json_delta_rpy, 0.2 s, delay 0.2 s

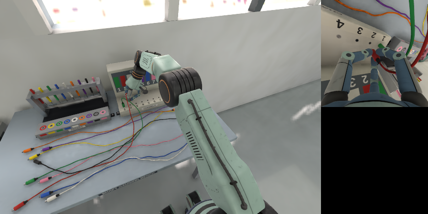R 648 109 95, 1 44 -90, 13 89 44, 10, tips 0 -14 145, 12 5 144, -11 6 145. Base. Camera 47 177 631, 62 -29 -73, -42 -91 0

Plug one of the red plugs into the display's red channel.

{"arm": {"position": {"x": -2.2, "y": -0.1, "z": -3.0}, "rotation": {"roll": 0.0, "pitch": 0.0, "yaw": -0.2}, "grip": 0.00}}
